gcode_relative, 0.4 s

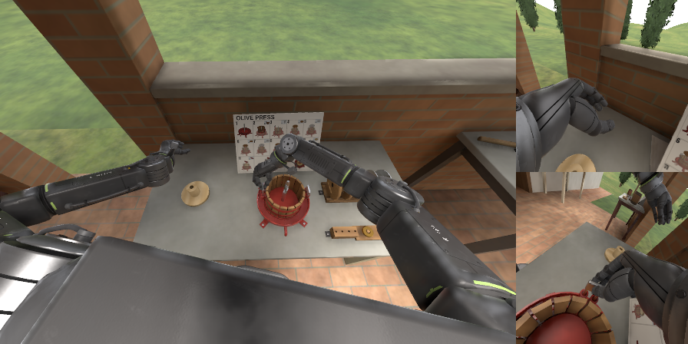R 444 66 191, -27 -5 -96, -19 98 0, 4, tips 13 30 105, 21 45 106, 5 47 105, -8 36 47, -18 35 43. L 496 382 280, 70 -29 -66, -44 -89 -7, 26, tips 13 -20 104, 18 -59 106, 4 -58 105, -10 -59 102, -23 -60 91. Base. Camera 123 17 774, 54 11 -83, 20 -98 0

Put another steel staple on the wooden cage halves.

T1 G91 G1 X0.4 Y-0.1 Z-9.5 A0.0 B0.0 C0.0 S0.0
T2 G91 G1 X0.0 Y0.0 Z0.0 A0.0 B0.0 C0.0 S26.2
